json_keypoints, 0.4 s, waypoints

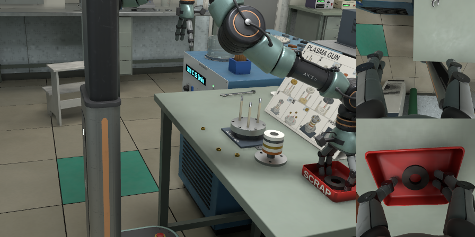R 430 -532 21, 0 0 -100, 0 100 0, 74, tips 0 -47 145, 12 45 147, -12 44 146. L 276 290 225, 0 0 -100, 0 -100 0, 126, tips 0 75 145, 12 -74 147, -12 -74 147. Base. Camera -279 -1303 554, 30 88 -37, 95 -30 4
{"right": {"points": [430.5, -532.0, 140.7, 430.1, -579.2, 20.7, 430.4, -484.8, 20.8], "thumb": [0.0, -46.7, 145.2], "index": [11.5, 45.5, 146.6], "middle": [-11.5, 44.1, 146.4]}, "left": {"points": [276.1, 290.1, 344.6, 275.4, 216.9, 224.7, 275.7, 363.0, 224.6], "thumb": [0.0, 75.1, 145.5], "index": [11.5, -74.1, 146.5], "middle": [-11.5, -74.1, 146.5]}, "base": [0.0, 0.0, 0.000]}

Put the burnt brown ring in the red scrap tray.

{"right": {"points": [430.4, -532.2, 143.4, 430.0, -580.9, 23.4, 430.3, -483.6, 23.4], "thumb": [0.0, -47.9, 145.1], "index": [11.5, 47.1, 146.1], "middle": [-11.5, 46.6, 146.3]}, "left": {"points": [275.6, 289.3, 344.8, 275.1, 216.7, 224.5, 275.3, 362.8, 225.1]}, "base": [0.1, 0.0, 0.000]}
